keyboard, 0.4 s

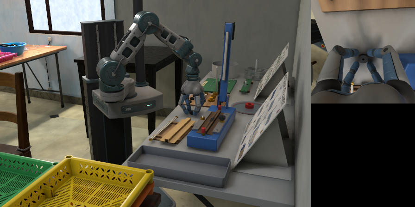R 168 592 1568, 0 100 0, 36 0 -93, 40, tips 0 -29 157, 29 0 157, 0 29 158, -29 0 157. Base. Camera 613, -1 33 94, 100 2 0

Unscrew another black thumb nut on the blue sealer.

> a3 r58 s24 e14 index -1 0 1
